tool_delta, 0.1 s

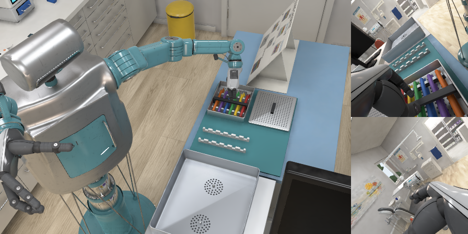R -271 527 344, 95 10 -30, -31 11 -94, 96, tips 15 -12 123, 21 106 124, 4 106 125. L 147 1166 1128, 0 100 -2, 8 2 100, 7, tips 15 -31 124, 15 -63 126, 6 -43 74. Base. Camera 1233, -7 75 66, 100 9 0

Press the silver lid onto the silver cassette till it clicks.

R500500500 L499503494500499467501t500500500i500500500m500500500 B500500500
